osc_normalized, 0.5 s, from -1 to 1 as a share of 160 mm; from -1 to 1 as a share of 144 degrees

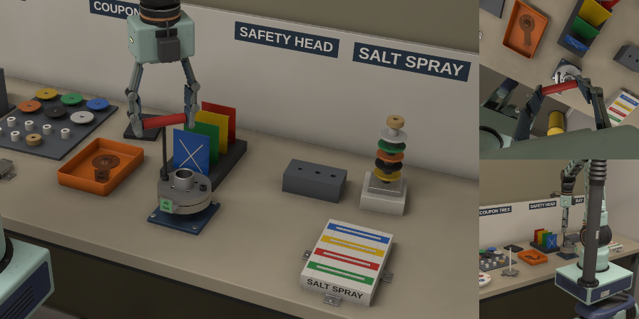R 401 -135 185, 1 0 -100, 69 -72 1, 78. Base. Camera -578 -643 775, 80 30 -52, 37 -93 3

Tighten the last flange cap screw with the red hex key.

[-0.002, 0.002, 0.032, 0.000, -0.002, -0.215, 0.01, 0.000, 0.000, 0.000]
